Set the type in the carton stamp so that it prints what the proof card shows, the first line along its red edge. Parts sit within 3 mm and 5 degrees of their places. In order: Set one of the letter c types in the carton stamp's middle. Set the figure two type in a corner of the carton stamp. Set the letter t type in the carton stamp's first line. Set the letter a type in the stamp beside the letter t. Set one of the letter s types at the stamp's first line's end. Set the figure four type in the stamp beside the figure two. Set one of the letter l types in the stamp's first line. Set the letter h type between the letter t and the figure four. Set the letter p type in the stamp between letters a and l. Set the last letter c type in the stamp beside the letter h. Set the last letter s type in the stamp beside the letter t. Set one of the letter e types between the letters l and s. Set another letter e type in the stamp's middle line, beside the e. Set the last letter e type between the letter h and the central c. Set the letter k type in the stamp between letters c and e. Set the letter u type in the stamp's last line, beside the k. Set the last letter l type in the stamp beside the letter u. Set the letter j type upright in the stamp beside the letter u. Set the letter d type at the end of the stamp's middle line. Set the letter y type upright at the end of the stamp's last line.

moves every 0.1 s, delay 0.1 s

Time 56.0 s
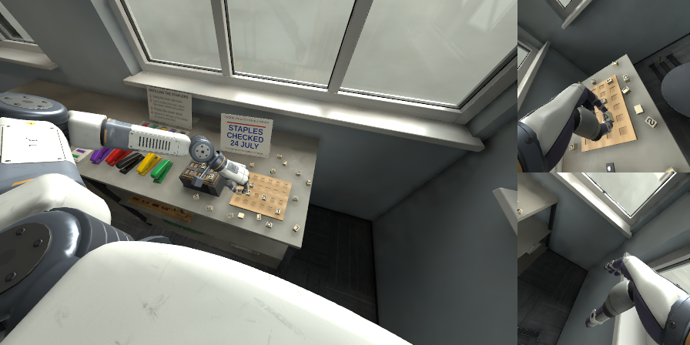C553 R636592256500600500538500593096t515488623i521606624m504606625r487607622l472604602e600488181 L479641336500600500400500506008t515470624i516438625m507456566r490459559l479459554e390553319 E522553

L469492518500457500500e470505461
L468492519500458500500e476502466
L466492520500458500500
L463492521500457500500
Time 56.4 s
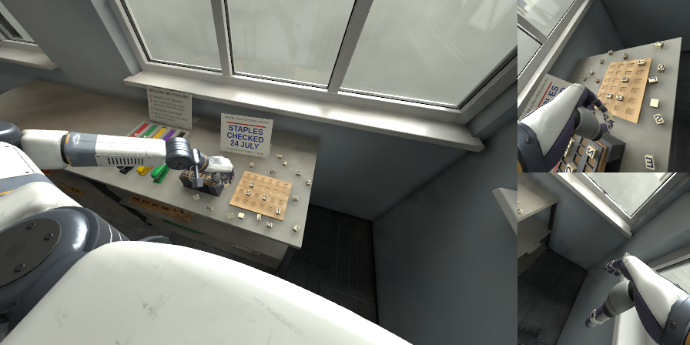C553 R636592257500600500538500593096t515488623i521606624m504606625r487607622l472604602e600488181 L466637344500600499415500448008t515470624i516438625m507456566r490459559l479459554e377554304 E522553

L462493522500458500500
L462494522500462500500
L467498519500469501500
L478504513500480501500
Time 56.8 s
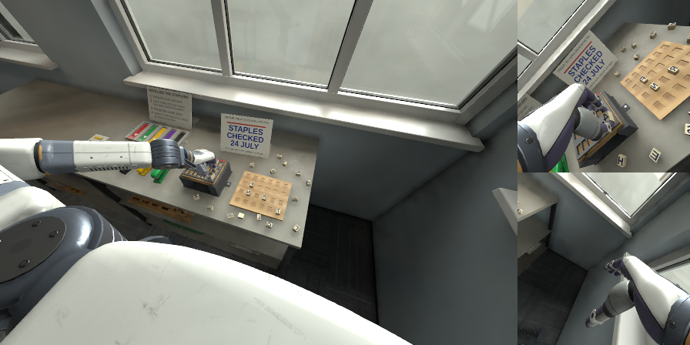C553 R636592257500600500538500593096t515488623i521606624m504606625r487607622l472604602e600488181 L450635353501600500456500410008t515470624i516438625m507456566r490459559l479459554e372553295 E522553

L489507507500489501500t502494499
L496505503
hold
hold
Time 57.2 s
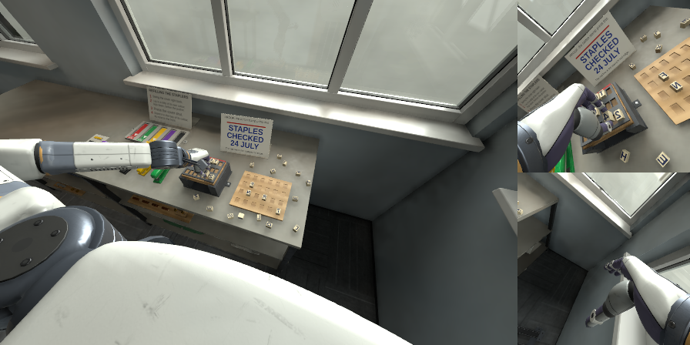C553 R636592256500600500538500593096t515488623i521606624m504606625r487607622l472604602e600488181 L446637355500600500469500405008t516470624i516438625m507456566r490459559l479459554e372553295 E522553

hold
L499505500500501500500
L499509500
L499510499
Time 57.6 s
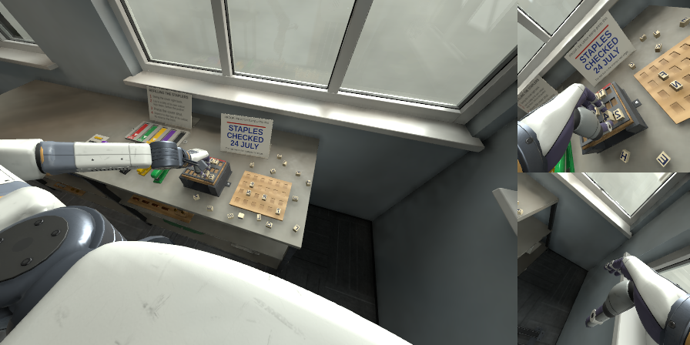C553 R636592257500600500538500593096t515488623i521606624m504606625r487607622l472604602e600488181 L446638355500600500468500405007t516470624i516438625m507456566r490459559l479459554e372553295 E522553

L500507500
L500505500
L500504500t499494499
L500505500
